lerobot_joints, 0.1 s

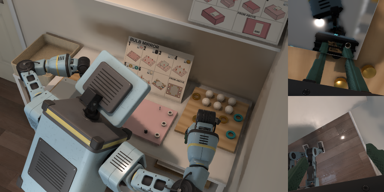R joints 44 117 16 112 125 -101 27, 365 -432 268, 0 0 -100, 0 -100 0, 110. L joints 126 76 -90 123 91 -91 151, 428 365 40, 1 0 -100, 97 24 1, 36. Torso joints 284. Base. Camera -417 -737 1470, 53 42 -74, 64 -77 2
{"right_j1.pos": 43.6, "right_j2.pos": 116.6, "right_j3.pos": 16.0, "right_j4.pos": 111.8, "right_j5.pos": 124.6, "right_j6.pos": -101.5, "right_j7.pos": 27.1, "right_grip.pos": 100, "left_j1.pos": 126.2, "left_j2.pos": 76.2, "left_j3.pos": -89.9, "left_j4.pos": 122.8, "left_j5.pos": 90.7, "left_j6.pos": -90.7, "left_j7.pos": 150.6, "left_grip.pos": 33, "t1.pos": 283.5, "forward.pos": 0.0, "left.pos": 0.0, "turn_left.pos": 0.0}

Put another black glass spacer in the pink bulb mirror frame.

{"right_j1.pos": 43.7, "right_j2.pos": 116.6, "right_j3.pos": 15.9, "right_j4.pos": 111.8, "right_j5.pos": 124.6, "right_j6.pos": -101.5, "right_j7.pos": 27.1, "right_grip.pos": 100, "left_j1.pos": 124.5, "left_j2.pos": 76.2, "left_j3.pos": -90.5, "left_j4.pos": 122.9, "left_j5.pos": 89.1, "left_j6.pos": -88.9, "left_j7.pos": 150.7, "left_grip.pos": 33, "t1.pos": 283.6, "forward.pos": 0.1, "left.pos": -0.1, "turn_left.pos": 0.0}
